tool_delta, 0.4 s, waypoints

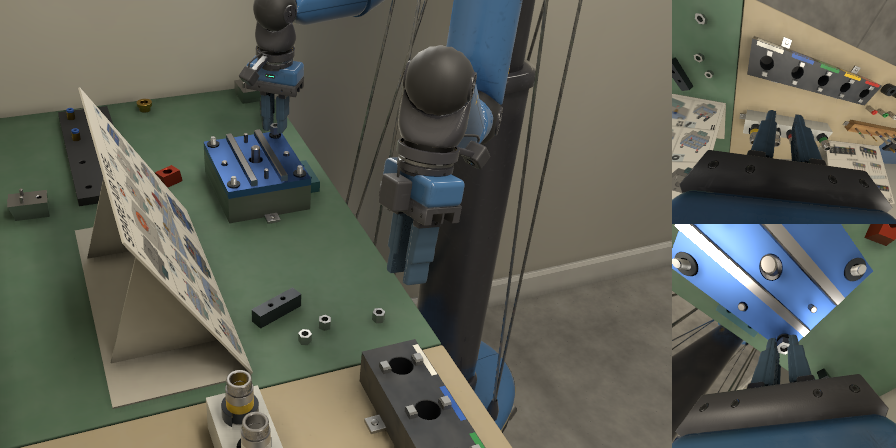R -83 758 1396, 0 100 0, -96 0 30, 16. L 109 608 777, -9 96 -25, 48 -18 -86, 24. Base. Camera 1711, 2 58 82, 100 -4 0

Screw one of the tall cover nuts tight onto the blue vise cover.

R500500499500500500512 L500500500500500500499 B500500500
